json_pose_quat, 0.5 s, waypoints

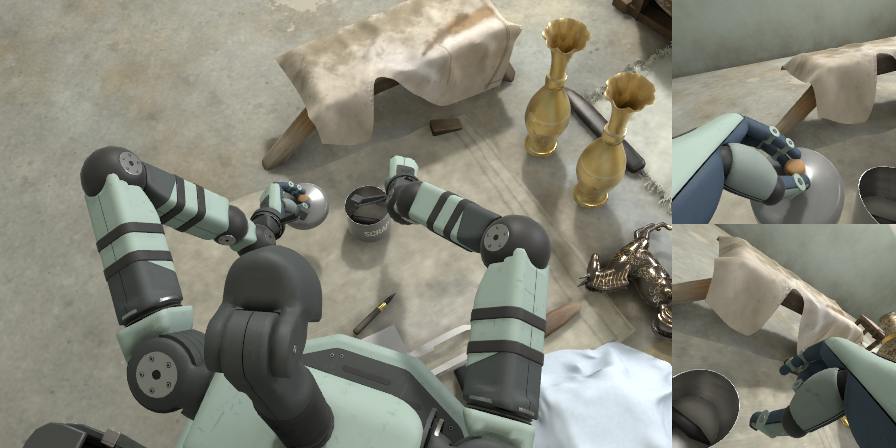R 597 97 167, 13 28 -95, 97 14 18, 32, tips 12 9 105, 12 70 106, 5 36 62, -8 34 55. L 517 259 162, 56 -38 -74, -64 -77 -9, 14, tips 12 -22 105, 21 -49 105, 6 -50 105, -8 -35 49. Camera -77 -193 1353, 41 27 -87, 35 -93 -12
{"right": {"position": [0.597, 0.097, 0.167], "rotation": [0.039, -0.637, -0.755, -0.151], "gripper": 0.032, "thumb": [0.012, 0.009, 0.105], "index": [0.012, 0.070, 0.106], "middle": [0.005, 0.036, 0.062], "ring": [-0.008, 0.034, 0.055]}, "left": {"position": [0.517, 0.259, 0.162], "rotation": [0.085, 0.871, -0.332, 0.352], "gripper": 0.014, "thumb": [0.012, -0.022, 0.105], "index": [0.021, -0.049, 0.105], "middle": [0.006, -0.050, 0.105], "ring": [-0.008, -0.035, 0.049]}}

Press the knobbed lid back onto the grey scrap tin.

{"right": {"position": [0.622, 0.009, 0.195], "rotation": [-0.029, -0.632, -0.725, -0.271], "gripper": 0.034, "thumb": [0.012, 0.007, 0.105], "index": [0.012, 0.071, 0.106], "middle": [0.005, 0.036, 0.061]}, "left": {"position": [0.550, 0.212, 0.152], "rotation": [0.106, 0.869, -0.323, 0.359], "gripper": 0.000, "thumb": [0.013, -0.028, 0.104], "index": [0.020, -0.046, 0.104], "middle": [0.005, -0.047, 0.104]}}
